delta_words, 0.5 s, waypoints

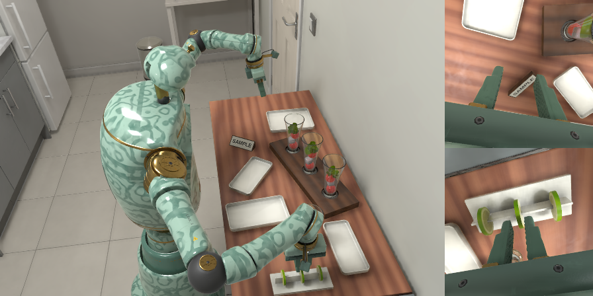R 156 1003 650, 1 100 1, -100 1 -8, 17. L 97 840 1375, 18 98 2, 8 0 -100, 43. Base. Camera 1083, -5 64 77, 100 8 0

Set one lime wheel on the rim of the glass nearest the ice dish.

R down 24 tipaway 0 L right 0 B500500500
